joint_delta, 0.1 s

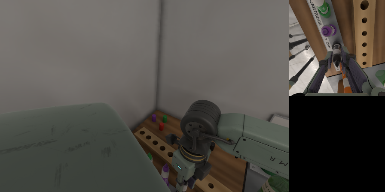R joints 25 108 -67 140 -62 90 22, 403 218 925, 0 0 -100, 99 12 0, 22. Torso joints 612. Base. Camera 197 79 1364, 39 76 -52, 89 -46 0

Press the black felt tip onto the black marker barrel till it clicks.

R501500504499502501499491 B500500500
